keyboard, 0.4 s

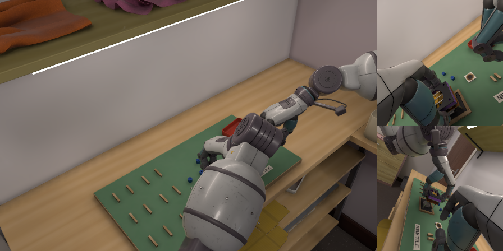R 205 702 761, -32 94 -12, -89 -34 -31, 11, tips 24 36 133, 26 80 136, 8 54 93. L 64 718 661, -5 100 -4, 64 0 -77, 49, tips 22 -23 154, 33 -92 154, 10 -93 155. Base. Camera 799, -2 63 78, 100 3 0

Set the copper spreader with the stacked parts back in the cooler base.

L> f1 x15
